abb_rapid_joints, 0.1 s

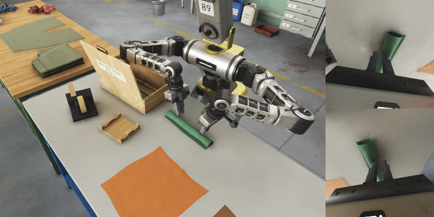R joints 99 21 -87 114 97 -77 10, 339 30 43, 3 26 -96, -99 11 0, 16. L joints 87 61 -74 121 -75 90 -35, 358 182 41, -4 -26 -96, 99 -12 0, 16. Torso joints 230. Base. Camera 1009 524 780, -56 -51 -66, -67 74 0
T_ROB_R: MoveAbsJ [99.0,21.4,-86.9,114.4,97.5,-77.3,10.2], vmax, fine, tool0;
T_ROB_R: g_MoveTo 15.9;
T_ROB_L: MoveAbsJ [86.6,60.8,-73.7,121.4,-75.3,89.8,-34.8], vmax, fine, tool0;
T_ROB_L: g_MoveTo 16.1;
Set_torso [229.7];
Set_base [0.0,0.0,0.0];

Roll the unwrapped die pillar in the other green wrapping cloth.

T_ROB_R: MoveAbsJ [98.5,21.5,-87.2,114.1,97.2,-77.2,9.6], vmax, fine, tool0;
T_ROB_L: MoveAbsJ [86.5,60.5,-73.9,120.9,-75.5,89.9,-35.0], vmax, fine, tool0;
T_ROB_L: g_MoveTo 16.2;
